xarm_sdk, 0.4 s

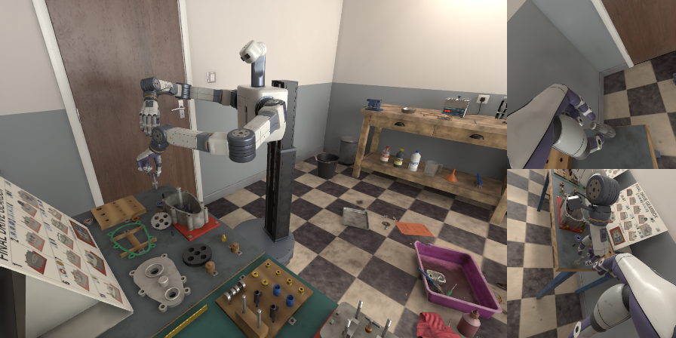R 569 -42 1073, 0 -1 -100, 27 96 -1, 96, tips 15 -12 123, 21 106 124, 4 106 125, -13 107 122, -28 104 102. L 616 131 927, 1 0 -100, -70 72 -1, 14, tips 15 -27 124, 15 -67 126, 6 -44 74, -10 -40 66, -21 -40 59. Base. Camera 621 1167 1379, -39 -82 -41, -91 42 1
right.set_servo_cartesian([568.6, -42.2, 1072.6, -179.7, 0.1, 164.4])
right.set_gripper_position(850)
right.move_thumb(15.0, -12.1, 123.1)
right.move_index(21.1, 105.7, 124.2)
right.move_middle(4.0, 106.4, 125.3)
right.move_ring(-12.5, 106.7, 121.6)
right.move_little(-28.1, 104.4, 102.2)
left.set_servo_cartesian([615.7, 131.5, 927.5, -179.4, 0.2, -135.8])
left.set_gripper_position(120)
left.move_thumb(14.9, -26.6, 124.1)
left.move_index(15.2, -66.6, 125.7)
left.move_middle(6.4, -43.7, 74.1)
left.move_ring(-9.7, -40.2, 66.0)
left.move_little(-21.1, -39.6, 59.2)
base.move(0.0, 0.0, 0.0)

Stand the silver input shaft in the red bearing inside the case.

right.set_servo_cartesian([568.5, -42.3, 1072.7, -179.7, 0.1, 164.4])
right.move_thumb(14.9, -12.0, 123.1)
right.move_index(21.1, 105.6, 124.3)
right.move_ring(-12.6, 106.7, 121.6)
right.move_little(-28.2, 104.3, 102.2)
left.set_servo_cartesian([615.6, 131.4, 925.1, -179.4, 0.2, -135.8])
left.set_gripper_position(64)
left.move_thumb(14.9, -30.6, 124.1)
left.move_index(15.2, -60.6, 125.7)
left.move_middle(6.3, -43.9, 74.7)
left.move_ring(-9.7, -40.3, 65.6)
left.move_little(-20.8, -39.6, 59.2)
base.move(-0.1, 0.1, 0.0)
